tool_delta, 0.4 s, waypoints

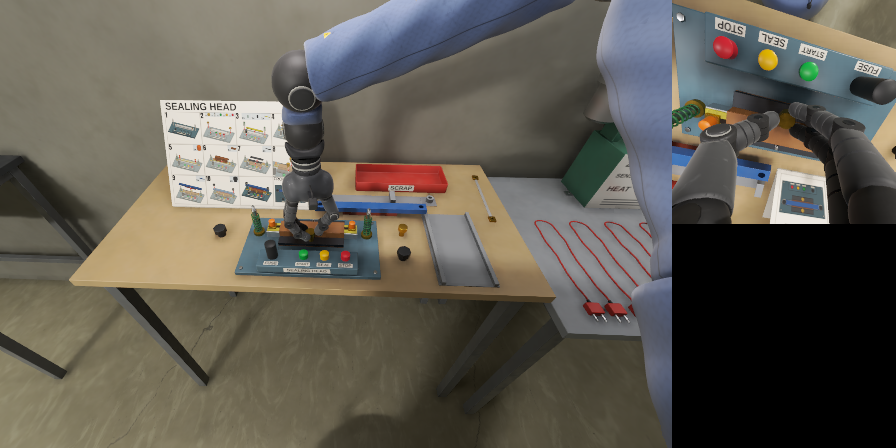R -62 510 515, 0 100 0, -99 0 -15, 12, tips 0 -18 176, 15 15 178, -15 18 178. Base. Head -4 43. Camera 573, 0 69 72, 100 0 0

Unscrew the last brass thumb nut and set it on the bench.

R499502500500500409488t500511495i500492497m500490497 B500500500
